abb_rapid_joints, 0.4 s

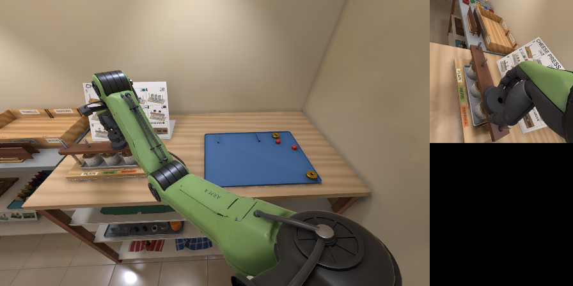R joints 62 -10 75 -100 -8, 688 -56 1080, 2 0 -100, 97 25 2, 49, tips 15 13 125, 24 78 126, 6 77 125, -10 43 56. Torso joints 668. Base. Head -38 41. Camera 109 -53 1431, 60 -46 -66, -61 -79 0
MoveAbsJ [62.4,-9.6,74.7,-100.0,-7.6], vmax, fine, tool0;
g_MoveTo 49.2;
Set_thumb [14.7,13.4,124.6];
Set_index [23.6,77.8,125.6];
Set_middle [6.1,77.5,124.7];
Set_ring [-9.8,42.9,55.7];
Set_torso [667.8];
Set_base [0.0,0.0,0.0];
Set_head [-37.9,41.3];

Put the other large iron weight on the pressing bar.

MoveAbsJ [62.0,-9.9,76.8,-101.4,-7.6], vmax, fine, tool0;
g_MoveTo 34.8;
Set_thumb [17.2,49.1,115.5];
Set_index [21.6,58.1,121.6];
Set_middle [5.8,60.6,119.8];
Set_ring [-9.8,42.9,55.6];
Set_base [68.3,0.0,0.0];
Set_head [-37.7,41.3];
